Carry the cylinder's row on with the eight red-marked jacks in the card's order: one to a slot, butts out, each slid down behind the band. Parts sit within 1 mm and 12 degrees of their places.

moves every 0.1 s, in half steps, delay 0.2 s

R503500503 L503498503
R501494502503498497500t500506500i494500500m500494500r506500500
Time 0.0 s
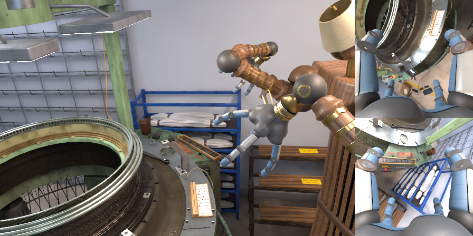C524 R572644676431570517511487599195t500390679i609500679m500609679r391500679e552588589 L540624453445576534557505582196t500610679i610500679m500390679r390500679e636635372

R496486500509496490500t500512500i489500500m500489500r511500500
R488476498518494482500i489500500m500489500r511500500
R482468494528492473500t500509500i489500500m500489500r511500500
R480462489535490468500t500506500i489500500m500489500r511500500
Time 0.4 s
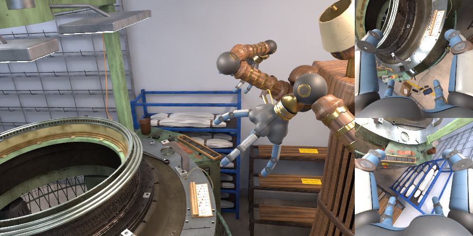C524 R571642676434573519508482598183t500399679i601500679m500601679r399500679e551590587 L540624453445576534557505582196t500610679i610500679m500390679r390500679e636635372

R476458484537490465500t500505500i489500500m500489500r511500500e491574395
R475458482541492464500t500505500i489500500m500489500r511500500e504574384
R478456479543492463500t500507500i489500500m500489500r511500500
R477458477543494463500t500508500i489500500m500489500r511500500
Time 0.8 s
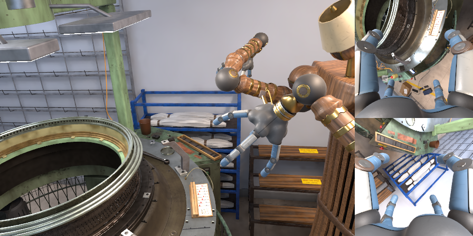C524 R567633674452580536493456589161t500407679i588500679m500588679r412500679e547604569 L539625453445577534557504582196t500610679i610500679m500390679r390500679e636635372

R474462478544494465500t500508500i489500500m500489500r511500500
R472464479542494465500t500508500i489500500m500489500r511500500
R472464479541496464500t500509500i489500500m500489500r511500500
R473464477543498463500t500509500i488500500m500488500r512500500
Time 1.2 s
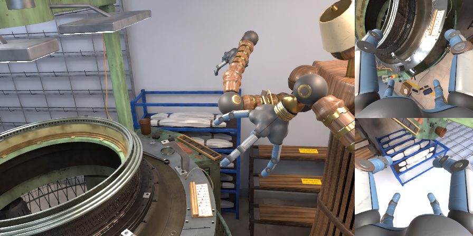C524 R562624668472574561473433569140t500416679i576500679m500576679r424500679e547626550 L540625452445576534557504582196t500610679i610500679m500390679r390500679e636635372

R471466473543498463500t500509500i488500500m500488500r512500500
R471466473543498463500t500509500i488500500m500488500r512500500
R473468472543498463500t500511500i494500500m500494500r506500500
R471470471544500465500t500512500i494500500m500494500r506500500
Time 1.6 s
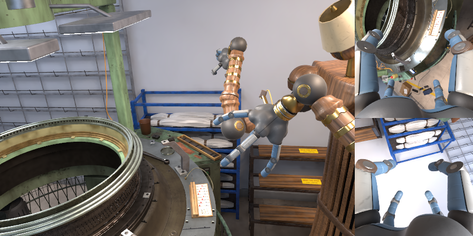C524 R555615663489556582451425545115t500427679i562500679m500562679r438500679e550652542 L540625453445576534557504582196t500610679i610500679m500390679r390500679e636635372

R469470472544500465500t500512500
R469470472543502463500t500503499i492500498m500492498r508500498
R471472471544502465500t500512497i480500495m500480495r520500495
R469472467544504465500t500502500i499500500m500499500r501500500
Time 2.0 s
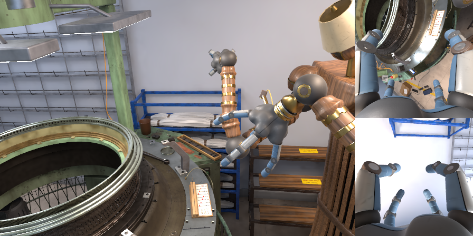C524 R548607656501527596430431519094t500441679i555500679m500555679r445500679e555677541 L540624453445576534557504582196t500610679i610500679m500390679r390500679e636635372

R469474467544504465500t500509499i494500499m500494499r506500499
R469476467544506465500t500498501i511500502m500511502r489500502
R467476466544506465500
R466476464544506465500
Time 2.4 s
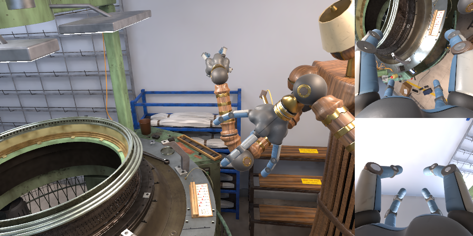C524 R541599647506492600414450501079t500448678i547500678m500547678r453500678e561698546 L540625453445576534557504582196t500610679i610500679m500390679r390500679e636635372

R468478465545508466500
R468480464545510466500
R465482463546510466500
R465482463546510466500
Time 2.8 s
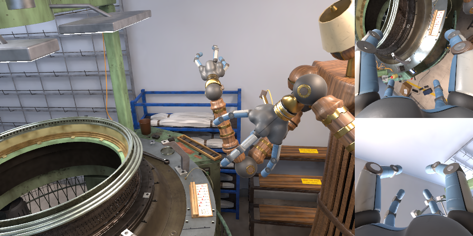C524 R533593638505458591403476494089t500445678i554500678m500554678r446500678e568715556 L540624453445576534557504582196t500610679i610500679m500390679r390500679e636635372

R467482462545512466500
R466484460545512468500
R465486458548512469500
R465488458548514469500
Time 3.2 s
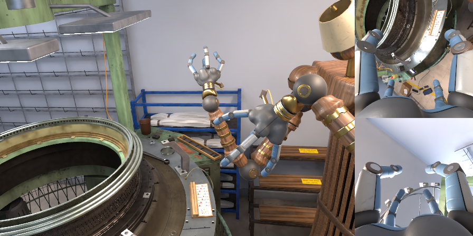C524 R524588627497430571400503499089t500445678i554500678m500554678r446500678e575728566 L540624453445576534557504582196t500610679i610500679m500390679r390500679e636635372

R467488457548514469500e521532563
R466490455548514469500e518526564
R466490455547514472500
R468492453548516474500
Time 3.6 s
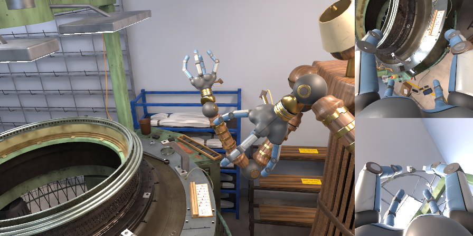C524 R515585616484411543404525515089t500445678i554500678m500554678r445500678e581736578 L540624453445576534557504582196t500610679i610500679m500390679r390500679e636635372

R467494451549516473500
R469498452549516473500
R474502452549516473500
R478510453550514475500
